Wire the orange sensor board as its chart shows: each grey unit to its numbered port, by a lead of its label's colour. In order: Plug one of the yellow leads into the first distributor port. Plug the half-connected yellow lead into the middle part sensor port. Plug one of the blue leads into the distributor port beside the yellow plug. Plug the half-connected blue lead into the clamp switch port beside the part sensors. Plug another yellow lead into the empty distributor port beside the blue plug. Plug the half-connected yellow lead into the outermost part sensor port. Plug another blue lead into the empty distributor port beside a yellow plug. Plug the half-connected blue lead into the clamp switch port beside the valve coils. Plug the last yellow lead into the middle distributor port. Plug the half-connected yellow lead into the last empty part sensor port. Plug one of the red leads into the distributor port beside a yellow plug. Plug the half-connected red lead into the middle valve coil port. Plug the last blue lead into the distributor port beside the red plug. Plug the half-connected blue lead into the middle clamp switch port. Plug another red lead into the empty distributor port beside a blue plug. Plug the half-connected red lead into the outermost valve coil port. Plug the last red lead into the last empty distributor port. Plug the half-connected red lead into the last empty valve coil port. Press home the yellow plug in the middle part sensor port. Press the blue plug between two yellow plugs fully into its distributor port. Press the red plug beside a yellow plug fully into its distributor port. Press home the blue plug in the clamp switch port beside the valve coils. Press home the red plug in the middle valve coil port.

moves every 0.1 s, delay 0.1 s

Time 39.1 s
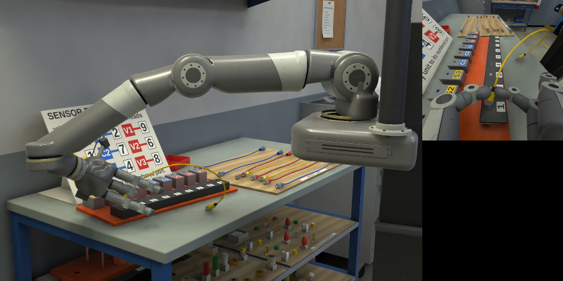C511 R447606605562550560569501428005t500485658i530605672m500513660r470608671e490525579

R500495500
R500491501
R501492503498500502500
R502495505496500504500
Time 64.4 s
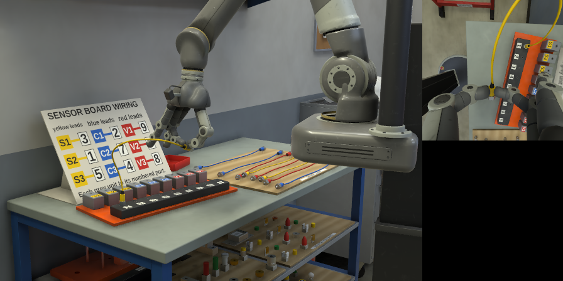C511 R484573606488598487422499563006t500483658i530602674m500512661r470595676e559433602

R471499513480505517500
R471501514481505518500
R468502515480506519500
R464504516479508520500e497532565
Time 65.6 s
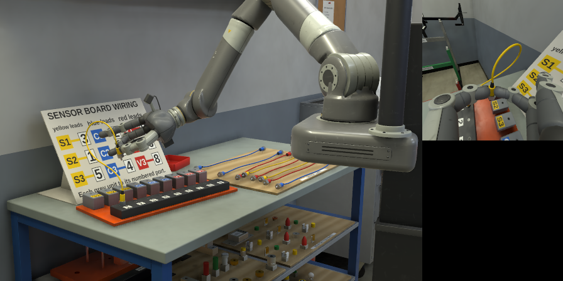C511 R436580623417540461458500591006t500483658i530602674m500512661r470595676e545469655

R471522507502518494500e466504475
R479524506503514492500
R489525503502508493500
R495525501501504496500
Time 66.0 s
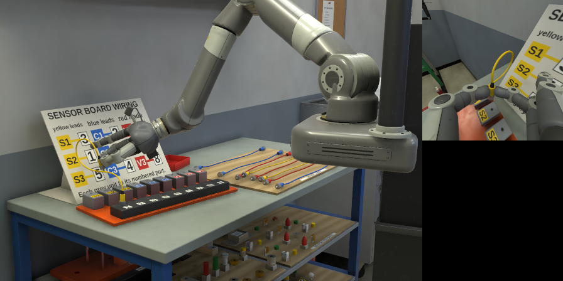C511 R423590628413547483481500598006t500483658i530601674m500512661r470594676e531472647

R499521500
R500514500t500508496i500506496m500486492r500499501
R501509499t500505498m500491495
R501505499
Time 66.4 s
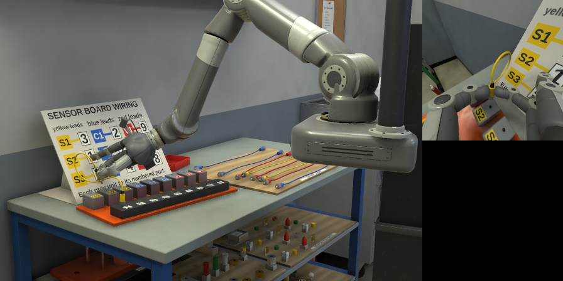C511 R422599628414550486484500599006t500483658i530602674m500512661r470594676e526477645

R500503500
hold
hold
hold
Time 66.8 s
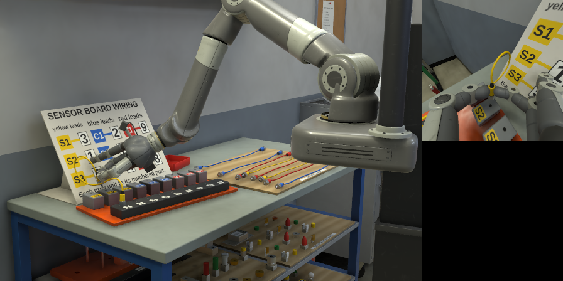C511 R422601628414550486484500599006t500483658i530602674m500512661r470594677e525478645

R505503500e502503505
R508506501
R506507501
R502505501
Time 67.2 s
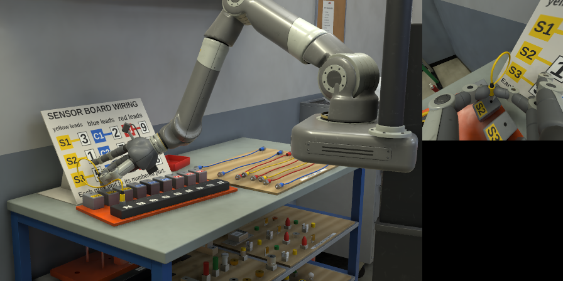C511 R424602628415550487485500599006t500483659i530602674m500512661r470594677e525478647

R500504500
R501504500
R504503500
R506503501t500507496m500490494r500501500
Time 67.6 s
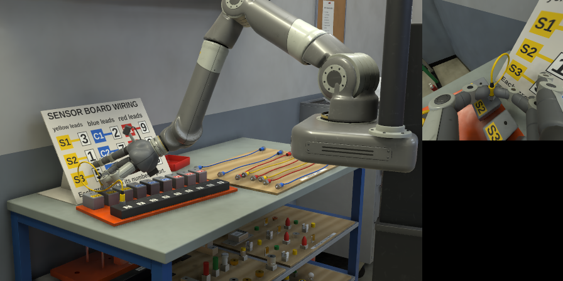C511 R424604628414550487485500599006t500483659i530602674m500512661r470594677e525480647

R506503501t500508496m500488493
R506503501t500509495m500487492
R505504501m500485492
R505505501t500510494m500484490
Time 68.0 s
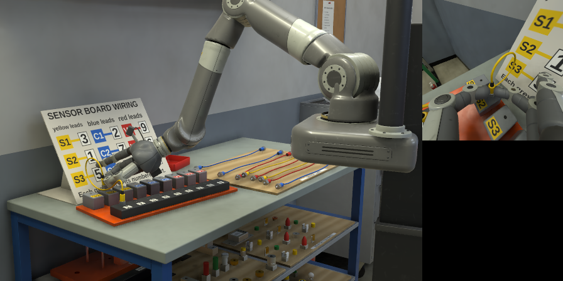C511 R426604629414550487485500599006t500483659i530602674m500512661r470595677e525480648

Rt500511494m500483490
hold
hold
hold
R500503500
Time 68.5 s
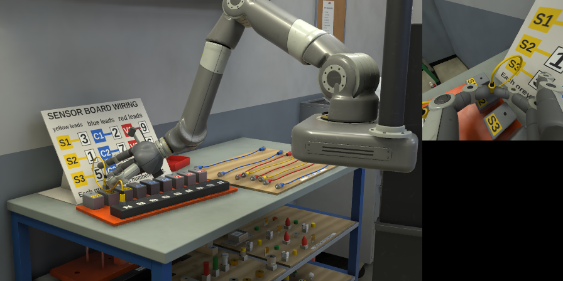C511 R427605629414550487485500599006t500483659i530602674m500512661r470595677e525480648

hold
R500505500
R499507500
R499509500
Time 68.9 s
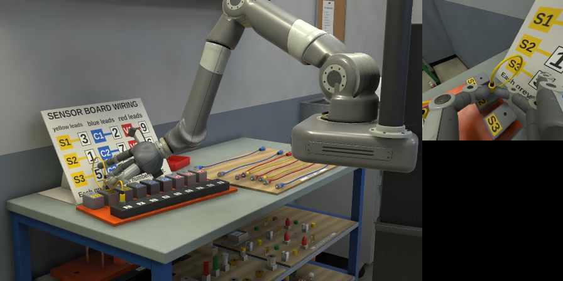C511 R427605629414550486485500599006t500483659i530602674m500512661r470595677e525480648

R499511500
R498513500
R498514500
hold
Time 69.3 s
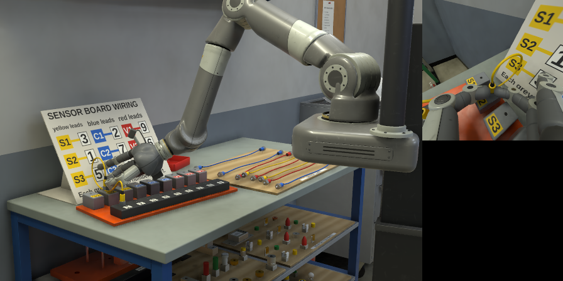C511 R427606629414549486485500599006t500483657i530602674m500513661r470595677e524482648

hold
hold
R499508500
R500504500
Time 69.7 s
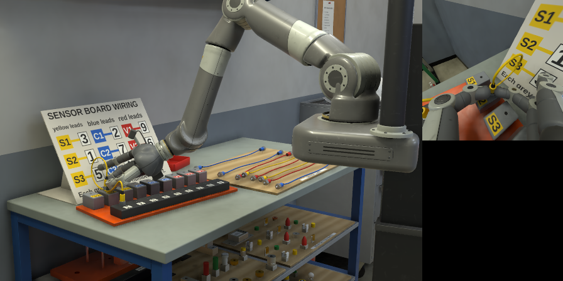C511 R427606629414549486485500599006t500484657i530602674m500513661r470595677e524482648

R500500500e502499502
R499498500
R499498500
Rt500507496m500486492r500499500
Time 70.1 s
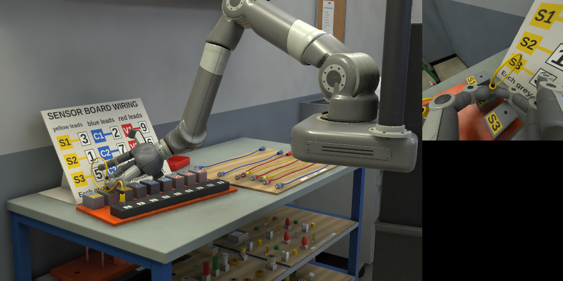C511 R428606629415550486484500599006t500484658i530602674m500513662r470595677e525481649

Rt500508496m500485491
Rt500509495m500484490
Rt500510495m500483490r500501499
Rt500506496i500509494m500489492r500509496
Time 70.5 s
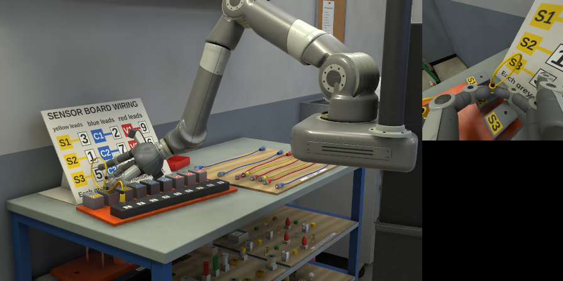C511 R428606629415550486484500599006t500484658i530602674m500513662r470594677e525481649

Rt500498499i500518487m500501496r500520489
Rt500492500i500515489m500509498r500519489
Rt500491500i500519485m500510499r500519487
Rm500509501r500514489
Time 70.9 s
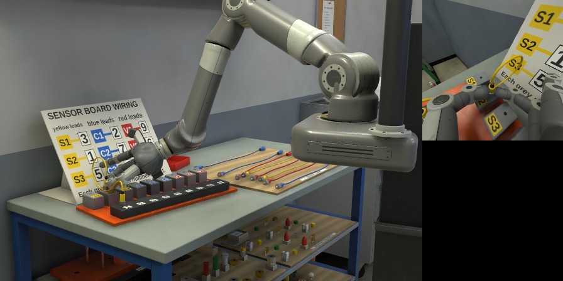C511 R427606629414550487485500599014t500480658i530613667m500517659r470613666e525481649

Rt500497500i500510491m500504501
Ri500503497
R501499500i500502498
R505492500i500504496
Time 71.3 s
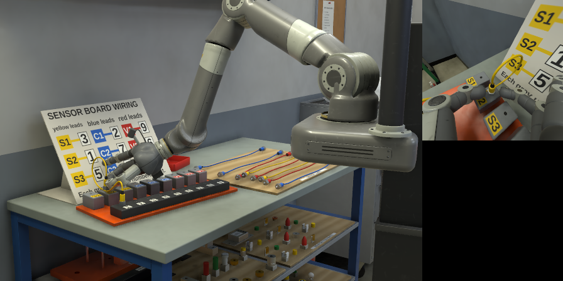C511 R427606629414550487485500599024t500475657i530622660m500523660r470624657e525481649

R509483501i500504496
R512473503500498500500
R512465506500495501500e529473503
R509460509500492501500i500504496e536475508
